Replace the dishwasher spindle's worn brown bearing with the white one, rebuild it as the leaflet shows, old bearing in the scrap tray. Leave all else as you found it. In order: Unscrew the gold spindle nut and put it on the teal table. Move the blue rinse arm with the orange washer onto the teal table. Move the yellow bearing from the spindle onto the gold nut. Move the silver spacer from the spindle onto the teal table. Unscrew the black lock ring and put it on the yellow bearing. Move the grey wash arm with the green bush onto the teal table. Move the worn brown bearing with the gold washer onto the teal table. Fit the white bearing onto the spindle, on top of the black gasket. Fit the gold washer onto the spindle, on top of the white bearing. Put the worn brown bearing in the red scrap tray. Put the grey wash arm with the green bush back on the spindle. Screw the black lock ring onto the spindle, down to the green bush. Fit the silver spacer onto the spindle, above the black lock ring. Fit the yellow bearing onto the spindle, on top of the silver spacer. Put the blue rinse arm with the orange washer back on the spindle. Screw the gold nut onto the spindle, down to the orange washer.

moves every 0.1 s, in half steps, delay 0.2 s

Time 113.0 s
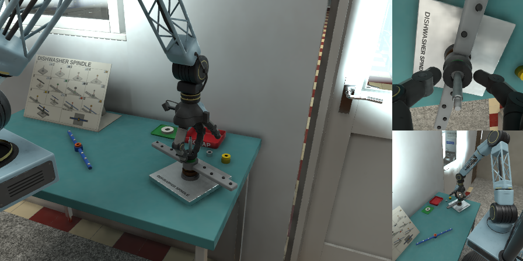C527 R496638484500600500555500584049t500463676i530620661m500535678r470624657e454480423

R500500500500610500500
R500500500500610500500e474490541
R498500499500608500500
R498498499498608499500
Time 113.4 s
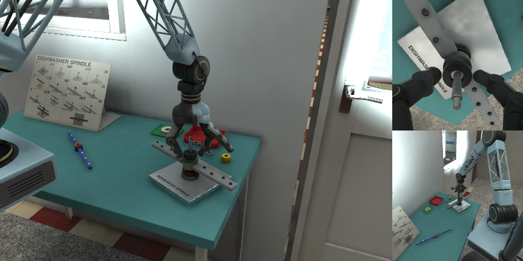C527 R496638484500600500599500511049t500463676i530624658m500535678r470624657e448477432

R500500500498610499500
R501500503498610499500e476494542
R500500500500610500500
R500498500501610498500
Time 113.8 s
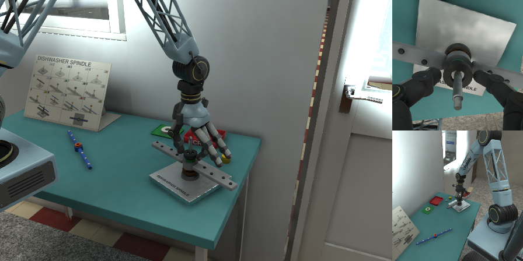C527 R496638484500600500578500438049t500463676i530623658m500535678r470624657e443475441

R500500500499610497500
R500500500498608499500
R500500500500608500500e478502541
R500500500500610500500
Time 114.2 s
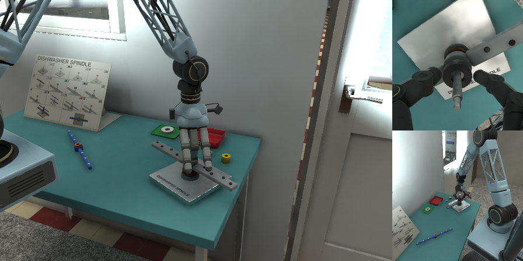C527 R496638484500600500511500401049t500463676i530623658m500535678r470624657e438475450

R498500499498602499500
R500500500498566499500
R500498500500526500500
hold
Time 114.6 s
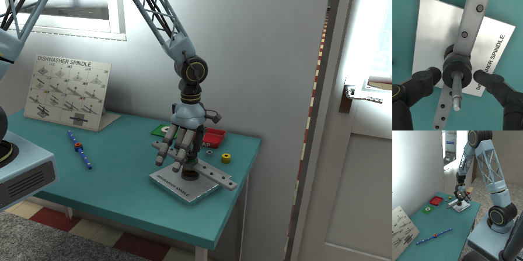C527 R496638484500600500442500419049t500463676i530623658m500535678r470624657e433475458

hold
hold
Rt500503500m500497500
Rt500504500m500495500
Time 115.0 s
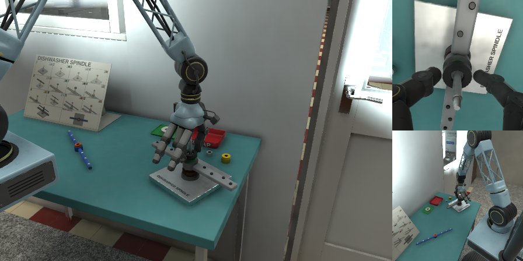C527 R496638484500600500438500422049t500463676i530623658m500535678r470624657e432475460

Rt500504500
R500500500500498500500t500501500m500495500
Rt500502500i500501499m500496499
R500500500500492500500t500507498i500498502m500488496r500496504
R500500500500456500500t500513497i500494505m500481494r500493506e513498480
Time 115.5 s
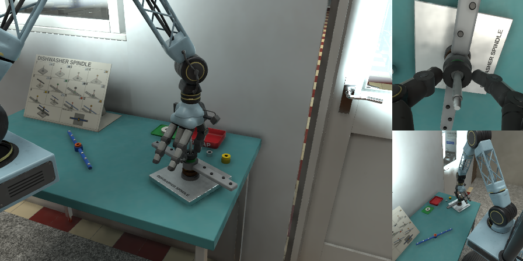C527 R496638484500600500438500422044t500465676i530623658m500532678r470624657e432475460

R500500500500414500500t500514496i500491507m500480493r500493506
R500500500500390500500i500491507m500480494r500492506
R500500500500388500500t500514496i500492506r500492506e526498455
R500498500500388500500i500492505r500492506
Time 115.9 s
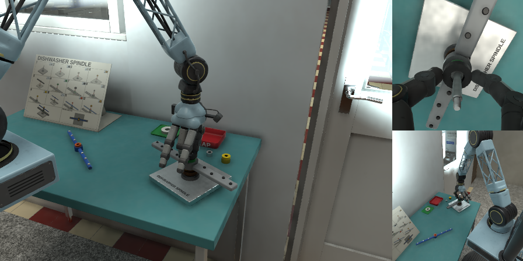C527 R496638484500600500464500407040t500466675i530618663m500530677r470619662e434475456

R500498500500388500500t500513497i500492505r500492505
R498500499500388500500i500493504r500492505
R498500499501388503500i500492504m500480494r500492505e529504452
R498500499501388503500i500493504r500492505
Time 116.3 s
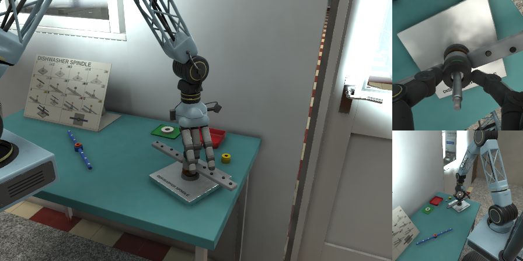C527 R496638484501600500542499409040t500467675i530608670m500530677r470610668e439475448

R500500500500388500500i500494503r500492504
R498500499500388500500i500494503r500495502e528508451
R498500499500388500500
R501500498501390503500r500496501
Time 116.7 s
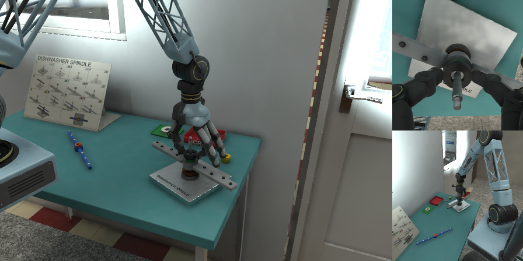C527 R496638484500600500594500467040t500467675i530600674m500530678r470600674e444475439

R500500500501392503500
R501500498500394500500
R501500498500394500500e529516452
R500500500500394500500
